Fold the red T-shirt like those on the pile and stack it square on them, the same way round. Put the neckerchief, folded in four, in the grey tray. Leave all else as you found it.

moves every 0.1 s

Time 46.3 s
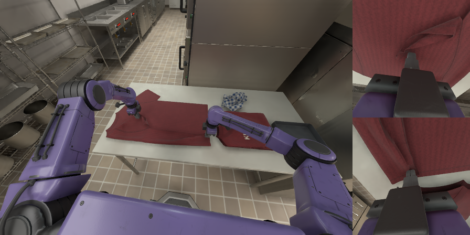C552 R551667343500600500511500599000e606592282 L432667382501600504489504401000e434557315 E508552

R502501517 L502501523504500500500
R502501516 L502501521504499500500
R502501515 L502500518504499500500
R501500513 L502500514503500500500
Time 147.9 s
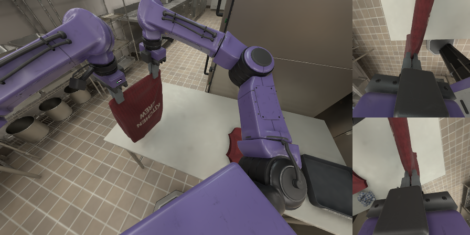C552 R476576369489599509420486559008e556545331 L447576330488599508580514441007e407542260 E472552

R504495474499512499500 L488495486499511499500
R503496474499512499500 L488497486499511499500
R502497473499512499500e507492496 L488498486499512499500e484508490
R502498473499511499500 L488498487499512499500e485509491
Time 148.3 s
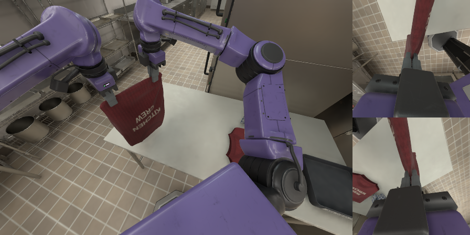C552 R477575360491599509429487569008e559541329 L443575325491599509571513431007e401543256 E472552

R501498473499511499500 L488498487499512500500
R501499474499511499500 L488498488499511500500
R501498473499512499500 L489498487499511500500
R501498472498512499500 L488499487499512499500
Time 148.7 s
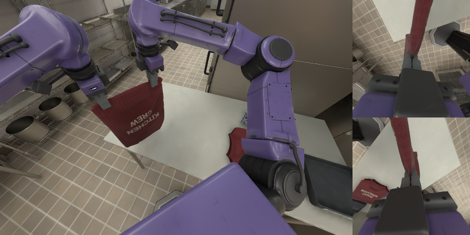C552 R478574351493599510439488578008e561538327 L439574321492599509561512422007e396545252 E472552

R500499472499512499500 L488499487499512499500
R499499473499511499500 L489499489499511499500
R499500476499510500500 L490499490499509500500
R500499484 L494499493499506500500
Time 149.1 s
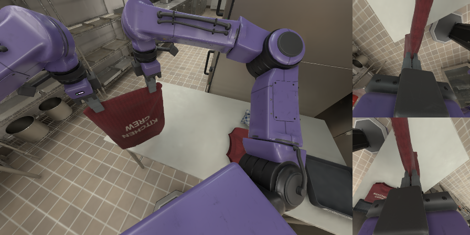C552 R478574342495599509449490586008e562533324 L435574317494599509551511415007e392547249 E472552

R501499492499503500500
L500500499
hold
hold
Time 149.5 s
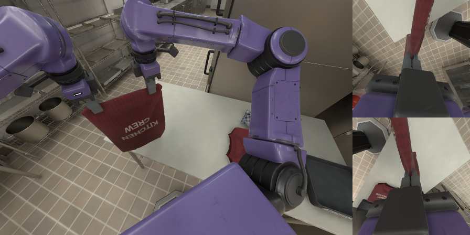C552 R478574341495600509450490586008e562533324 L435574316495599509549510414007e391547248 E472552

hold
R499500495500502500500 L498499498500502500500
R500500492500503500500 L497499497500503500500
R500500493500503500500e500500500 L497499497500503500500
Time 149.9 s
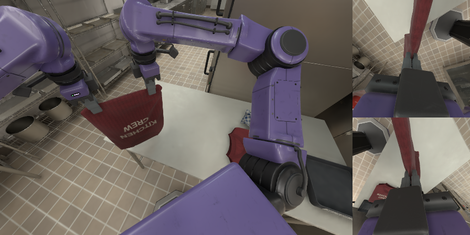C552 R478574339496600509452490587008e562532323 L434574316495599509548510413007e391548247 E472552

R500499496
L500500499
hold
hold
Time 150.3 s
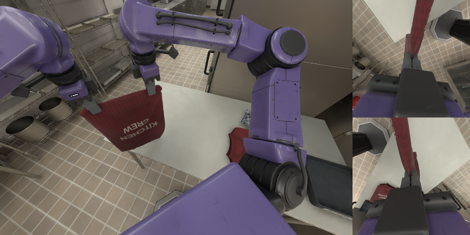C552 R478574339496600509453490588008e562533324 L434574316495599509547510412007e390548247 E472552

hold
hold
hold
hold
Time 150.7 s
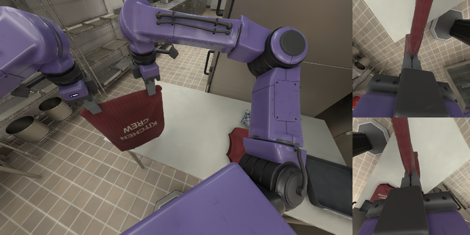C552 R478574339496600509453490588008e562533324 L434574316495599509547510412007e390548247 E472552

R500500500500501500500
hold
hold
hold
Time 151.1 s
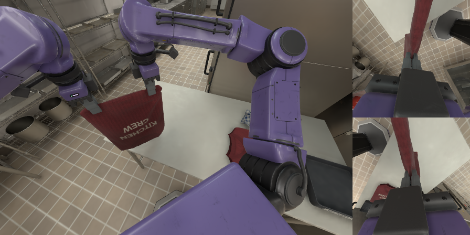C552 R477574339496600509453490588008e562533324 L434574316495599509547510412007e390548247 E472552

hold
hold
hold
hold
hold
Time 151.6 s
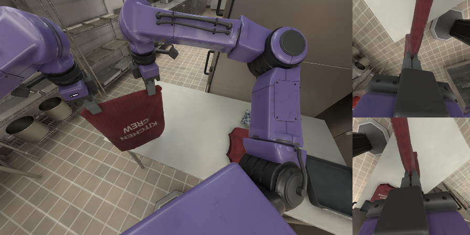C552 R477574339496600509453490588008e562533324 L434574316495599509547510412007e390548247 E472552

hold
hold
hold
hold
R501499498500502500500 L499499501500503500500e500505503
